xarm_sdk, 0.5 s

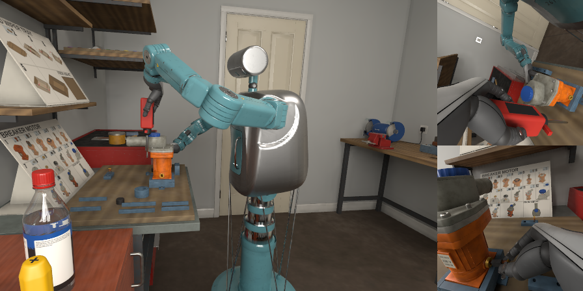R 457 -38 72, 7 75 -65, 100 -8 1, 0, tips 15 38 125, 16 55 126, 6 44 66. L 504 146 324, 39 -11 -91, 21 98 -3, 36, tips 16 -21 124, 22 -72 125, 5 -71 126. Base. Camera 420 1113 392, -18 -97 -19, -98 17 3
right.set_servo_cartesian([457.1, -37.7, 71.9, 179.4, -49.2, 85.6])
right.set_gripper_position(0)
right.move_thumb(15.3, 37.7, 125.3)
right.move_index(16.0, 55.0, 126.4)
right.move_middle(6.3, 43.8, 66.4)
left.set_servo_cartesian([504.3, 145.7, 324.4, -177.9, 24.0, 169.0])
left.set_gripper_position(321)
left.move_thumb(16.0, -20.5, 124.2)
left.move_index(21.9, -72.2, 125.5)
left.move_middle(4.6, -71.5, 125.5)
base.move(0.0, 0.0, 0.0)

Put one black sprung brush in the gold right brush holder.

right.set_servo_cartesian([457.7, -37.6, 68.1, 179.2, -57.3, 87.3])
right.move_thumb(16.7, 46.3, 122.9)
right.move_index(16.9, 45.7, 123.5)
left.set_servo_cartesian([504.0, 146.0, 324.8, -177.9, 24.1, 169.0])
left.set_gripper_position(187)
left.move_thumb(18.1, -47.5, 116.3)
left.move_index(21.0, -53.7, 120.3)
left.move_middle(4.5, -64.5, 123.5)
base.move(0.1, 0.1, 0.0)
